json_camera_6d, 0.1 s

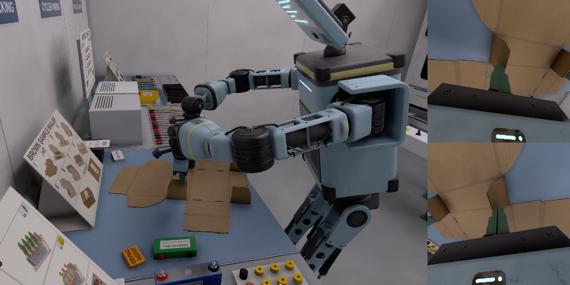R -105 48 1284, -7 98 19, 4 -19 98, 0. L -112 138 1085, -4 80 60, 7 -59 80, 0. Base. Camera 647, 5 -91 -40
{"right": {"position": [-0.105, 0.048, 1.284], "rotation": [-0.997, -0.078, 0.022, 0.036, -0.187, 0.982], "gripper": 0.000}, "left": {"position": [-0.112, 0.138, 1.085], "rotation": [-0.997, -0.073, 0.034, 0.071, -0.592, 0.803], "gripper": 0.000}, "base": [0.000, 0.000, 0.000]}

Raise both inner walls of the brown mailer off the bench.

{"right": {"position": [-0.078, 0.007, 1.307], "rotation": [-0.997, -0.070, 0.025, 0.042, -0.255, 0.966], "gripper": 0.039}, "left": {"position": [-0.090, 0.127, 1.037], "rotation": [-0.997, -0.072, 0.035, 0.068, -0.534, 0.842], "gripper": 0.039}, "base": [0.000, 0.000, 0.000]}
